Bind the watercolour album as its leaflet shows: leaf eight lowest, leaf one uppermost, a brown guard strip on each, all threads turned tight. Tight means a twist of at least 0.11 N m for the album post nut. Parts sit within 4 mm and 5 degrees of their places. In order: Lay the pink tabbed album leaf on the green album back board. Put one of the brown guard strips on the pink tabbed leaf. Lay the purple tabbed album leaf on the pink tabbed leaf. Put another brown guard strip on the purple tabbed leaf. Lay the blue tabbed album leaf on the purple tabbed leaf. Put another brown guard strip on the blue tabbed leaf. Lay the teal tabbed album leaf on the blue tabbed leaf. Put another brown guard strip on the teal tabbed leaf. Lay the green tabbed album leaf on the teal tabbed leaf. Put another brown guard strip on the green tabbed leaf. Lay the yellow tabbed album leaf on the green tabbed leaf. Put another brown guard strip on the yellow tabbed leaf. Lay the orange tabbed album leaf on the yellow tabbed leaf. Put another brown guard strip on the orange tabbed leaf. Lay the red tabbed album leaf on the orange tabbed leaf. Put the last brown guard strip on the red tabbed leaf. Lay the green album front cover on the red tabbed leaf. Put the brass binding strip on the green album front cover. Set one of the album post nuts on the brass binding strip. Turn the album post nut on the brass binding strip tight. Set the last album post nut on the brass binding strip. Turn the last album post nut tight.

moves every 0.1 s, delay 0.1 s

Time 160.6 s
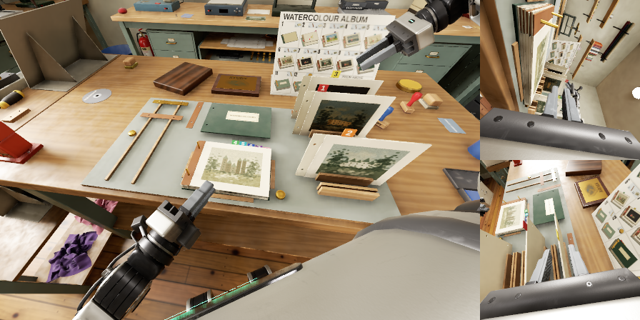C551 R586556380430571510514500599033e604521305 L484583299555497584493400501010e413590194 E480552

R500528498
R500528500
R500523500
R501517499
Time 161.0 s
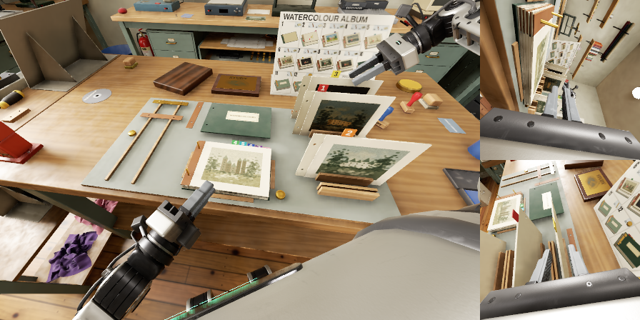C551 R586566379430571510514500599033e606525304 L484583299555497584493400501010e413590194 E480552

R500509500
hold
R500500500
hold
R500500500500500500467
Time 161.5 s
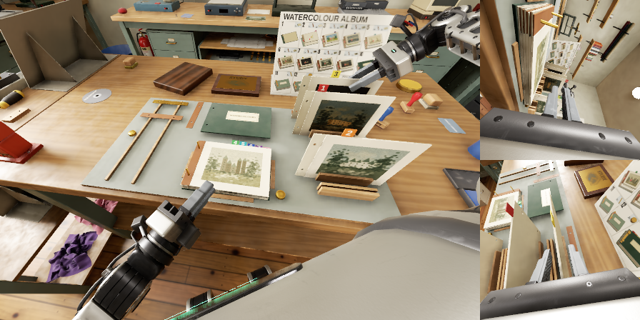C551 R586569379430571510514500599033e606526304 L484583299555497584493400501010e413590194 E480552

R500500500
hold
hold
R500499500
R500492500
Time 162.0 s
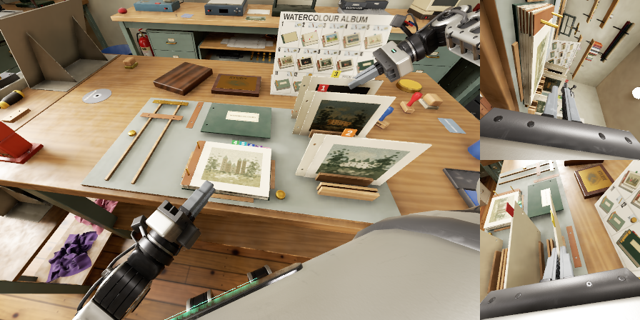C551 R586569379430571510514500599003e606526304 L484583299555497584493400501010e413590194 E480552

R500482500
R499471500
R496464501e498486500
R485461502e498485500
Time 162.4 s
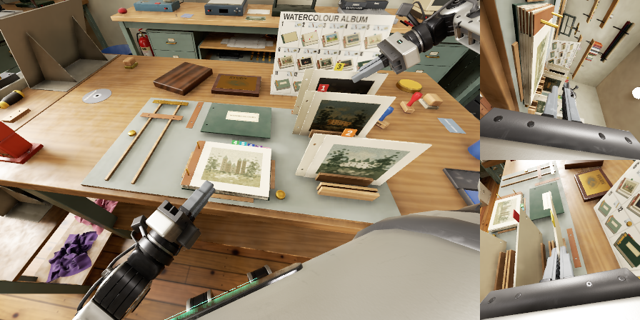C551 R585557379430571510515500599003e605522304 L484583299555497584493400501010e413590194 E480552

R475461503e497485501
R471461504
R470461504
R470462505
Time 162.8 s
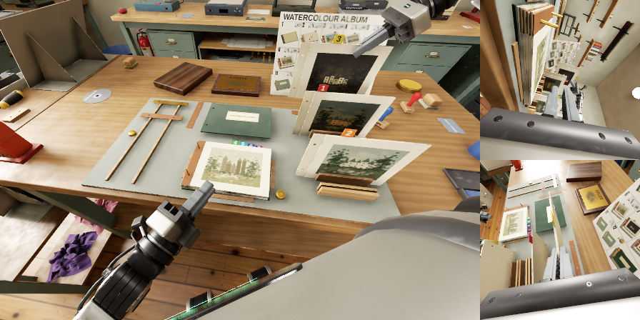C551 R573540381430571510514500599003e603515305 L484583299555497584493400501010e413590194 E480552

R470463505
R471465504
R474468503
R478473503
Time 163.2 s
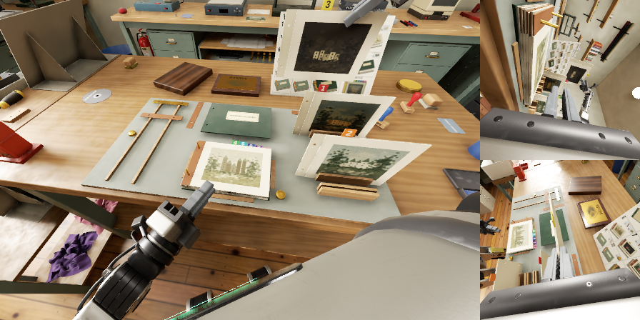C551 R562526383430571510514500599003e597509309 L484583299555497584493400501010e413590194 E480552

R482477503
R486482502
R489486501
R494493501
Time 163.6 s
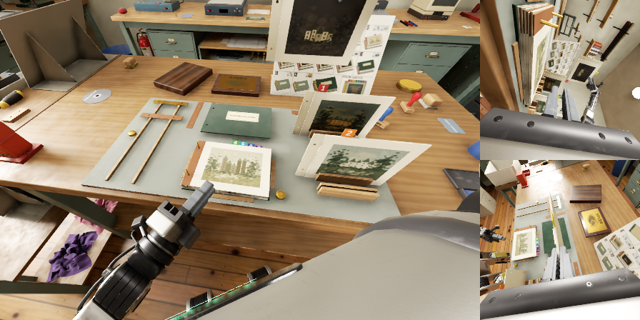C551 R555517384430571510514500599003e592505312 L484583299555497584493400501010e413590194 E480552

hold
hold
hold
R496502496496501501500 L500500500500500500520
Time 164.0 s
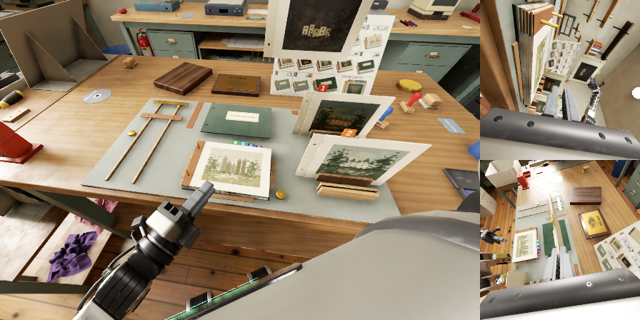C551 R554516384430571510514500599003e591504312 L484583299555497584493400501010e413590194 E480552

R491504492491501502500
R487507488488502503500
R484509486485502504500
R483509484483502504500
